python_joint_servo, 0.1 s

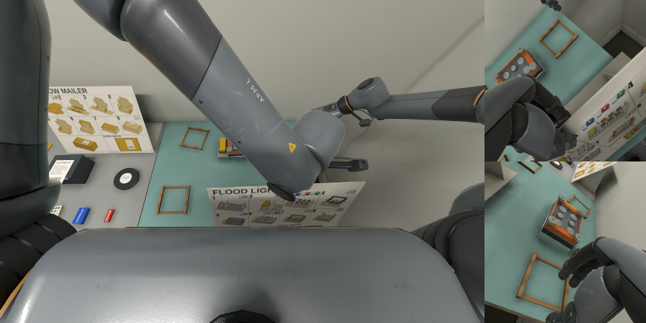R joints 83 76 -124 82 -15 44 71, 543 -300 149, 1 -3 -100, 18 98 -3, 46, tips 17 16 123, 26 78 125, 6 78 125, -13 40 67. L joints 127 25 -98 132 100 -54 122, 253 -124 264, -49 4 -87, -87 6 49, 0, tips 16 -39 123, 24 -54 124, 6 -52 124, -13 -42 58. Torso joints 752. Base. Head 0 62. Camera 114 -1 687, 47 0 -88, 0 -100 0
right.servo_j([1.443, 1.321, -2.156, 1.426, -0.259, 0.773, 1.239])
right.gripper.move(0.046)
right.move_thumb(0.017, 0.016, 0.123)
right.move_index(0.026, 0.078, 0.125)
right.move_middle(0.006, 0.078, 0.125)
right.move_ring(-0.013, 0.040, 0.067)
left.servo_j([2.211, 0.429, -1.711, 2.302, 1.741, -0.940, 2.125])
left.gripper.move(0.000)
left.move_thumb(0.016, -0.039, 0.123)
left.move_index(0.024, -0.054, 0.124)
left.move_middle(0.006, -0.052, 0.124)
left.move_ring(-0.013, -0.042, 0.058)
torso.move(0.752)
base.move(0.000, 0.000, 0.000)
head.move(-0.001, 1.080)

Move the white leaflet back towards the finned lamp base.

right.servo_j([1.446, 1.322, -2.157, 1.428, -0.260, 0.773, 1.241])
right.move_index(0.027, 0.078, 0.125)
right.move_ring(-0.014, 0.040, 0.067)
left.servo_j([2.224, 0.461, -1.681, 2.311, 1.787, -0.959, 2.098])
left.move_thumb(0.020, -0.063, 0.113)
left.move_index(0.023, -0.043, 0.119)
left.move_middle(0.006, -0.041, 0.118)
left.move_ring(-0.013, -0.042, 0.057)
torso.move(0.751)
head.move(-0.002, 1.079)
